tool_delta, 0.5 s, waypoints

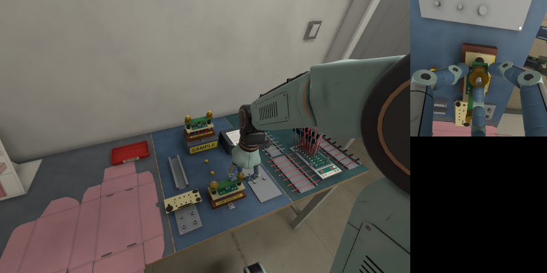R 129 502 355, -1 100 0, -4 0 -100, 32, tips 0 -24 147, 21 12 147, -21 12 147. Base. Camera 611, 0 66 75, 100 0 0

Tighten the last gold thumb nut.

R500500500500500507477t500507500i493496500m505497500 B500500500
